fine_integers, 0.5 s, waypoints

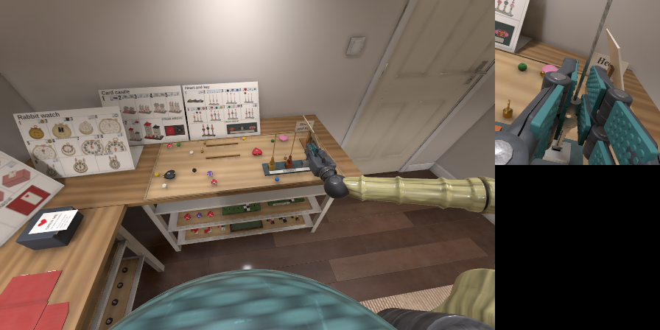R 716 -371 125, 100 2 -9, 2 -100 1, 12. Base. Head -7 45. Camera 131 -11 652, 70 -9 -71, -12 -99 0
71557,-37092,12514,-23122,-335,-21172,1214,0,0,0,-1229,7855

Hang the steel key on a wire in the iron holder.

71787,-37142,11392,-23141,-316,-21151,30,-2,0,-1,-1238,7854
